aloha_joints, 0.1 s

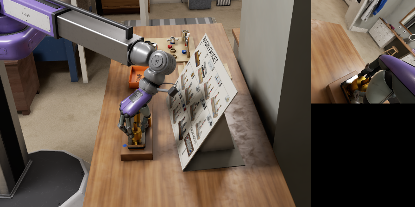R joints 31 84 294 -34 -99 114, 630 -470 84, 0 0 -100, -82 -57 0, 28, tips 15 25 122, 25 67 123, 5 69 123, -8 28 65, -17 31 57. Torso joints 708. Camera 832 -1481 824, -11 84 -53, 99 11 -4
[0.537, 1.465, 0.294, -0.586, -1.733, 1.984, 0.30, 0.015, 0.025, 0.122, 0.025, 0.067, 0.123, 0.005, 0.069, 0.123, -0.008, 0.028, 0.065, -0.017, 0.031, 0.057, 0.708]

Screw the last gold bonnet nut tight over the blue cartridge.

[0.537, 1.465, 0.296, -0.585, -1.737, 1.978, 0.14, 0.018, 0.040, 0.118, 0.023, 0.057, 0.121, 0.006, 0.062, 0.121, -0.008, 0.029, 0.063, -0.017, 0.032, 0.057, 0.708]
